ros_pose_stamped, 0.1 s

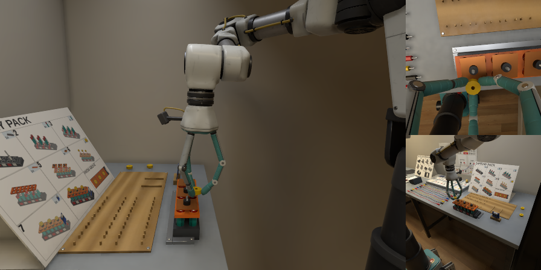R 376 -188 112, 0 0 -100, -57 -82 0, 19, tips 0 -16 199, 14 8 199, -14 8 199. Base. Camera 405 304 351, -8 -98 -21, -100 7 5
pose: {position: {x: 0.3762, y: -0.1880, z: 0.1117}, orientation: {x: -0.954, y: 0.299, z: -0.001, w: 0.002}}
gripper: {position: 0.0193}
thumb: {thumb_x: 0.0000, thumb_y: -0.0160, thumb_z: 0.1988}
index: {index_x: 0.0137, index_y: 0.0078, index_z: 0.1989}
middle: {middle_x: -0.0142, middle_y: 0.0083, middle_z: 0.1987}
base: {forward: 0.0000, left: 0.0000, turn_left: 0.000}

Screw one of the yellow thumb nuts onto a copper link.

pose: {position: {x: 0.3789, y: -0.1887, z: 0.1107}, orientation: {x: -0.954, y: 0.299, z: -0.001, w: 0.001}}
gripper: {position: 0.0047}
thumb: {thumb_x: 0.0000, thumb_y: -0.0032, thumb_z: 0.1947}
index: {index_x: -0.0021, index_y: -0.0032, index_z: 0.1919}
middle: {middle_x: 0.0008, middle_y: -0.0024, middle_z: 0.1927}
base: {forward: -0.0001, left: 0.0000, turn_left: 0.000}
